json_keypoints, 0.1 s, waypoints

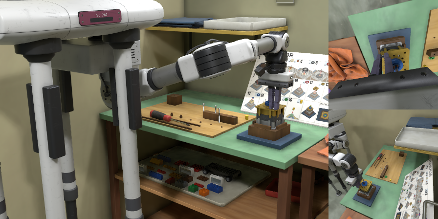R 633 -356 918, 0 0 -100, 0 100 0, 9. Base. Camera -696 -983 1309, 73 62 -27, 64 -77 -2
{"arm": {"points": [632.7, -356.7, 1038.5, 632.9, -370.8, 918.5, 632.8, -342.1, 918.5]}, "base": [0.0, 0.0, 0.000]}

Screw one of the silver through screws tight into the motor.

{"arm": {"points": [632.2, -356.5, 1038.9, 627.6, -365.1, 918.9, 637.3, -347.6, 918.9]}, "base": [0.1, 0.6, 0.000]}
